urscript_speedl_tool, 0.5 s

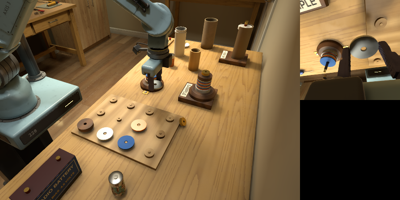R 21 369 569, 1 100 0, -45 1 -89, 49. Camera 473, -1 63 78, 100 2 0

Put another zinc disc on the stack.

speedl(in_tool([-0.114, -0.185, -0.016, 0.00, 0.00, 0.00]), a=5)
rq_move(116)
